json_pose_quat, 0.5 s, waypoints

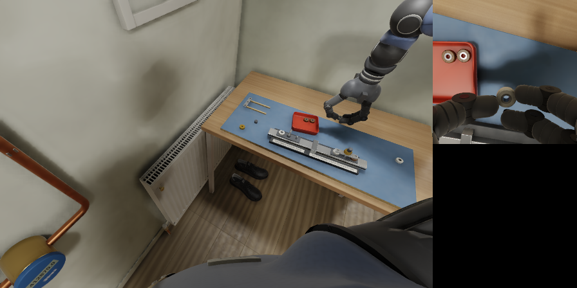R 522 -623 96, 1 0 -100, -58 -81 -1, 9, tips 0 -18 159, 15 19 161, -15 6 159. Base. Camera 138 -16 606, 60 -17 -78, -26 -96 1
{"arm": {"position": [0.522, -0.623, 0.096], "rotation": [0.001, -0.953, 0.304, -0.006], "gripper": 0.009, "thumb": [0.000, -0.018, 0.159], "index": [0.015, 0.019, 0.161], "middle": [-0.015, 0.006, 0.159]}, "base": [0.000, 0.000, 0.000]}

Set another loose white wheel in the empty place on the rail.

{"arm": {"position": [0.503, -0.483, 0.106], "rotation": [0.002, -0.998, -0.057, -0.003], "gripper": 0.000, "thumb": [0.000, -0.016, 0.157], "index": [0.015, 0.015, 0.159]}, "base": [0.000, 0.000, 0.001]}
